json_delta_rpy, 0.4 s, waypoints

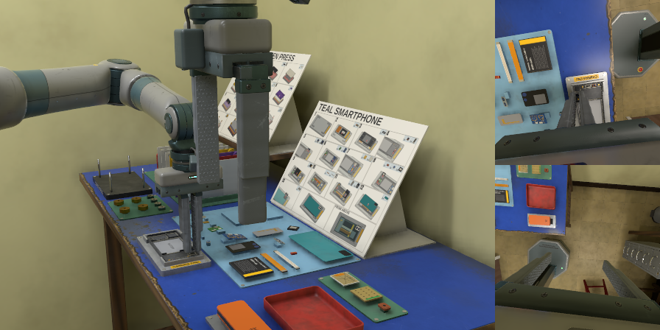R 389 -349 1118, 0 0 -100, 0 -100 0, 128. L 484 192 834, 0 0 -100, -100 -8 0, 9. Base. Camera 219 -871 1285, 33 91 -25, 94 -35 -2

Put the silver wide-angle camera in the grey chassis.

{"right": {"position": {"x": 0.1, "y": 0.0, "z": 0.0}}, "left": {"position": {"x": 0.0, "y": 0.3, "z": -1.6}, "rotation": {"roll": 0.2, "pitch": -0.1, "yaw": 0.2}, "grip": 0.10}, "base": {"forward": 0.0, "left": -0.1, "turn_left": 0.0}}
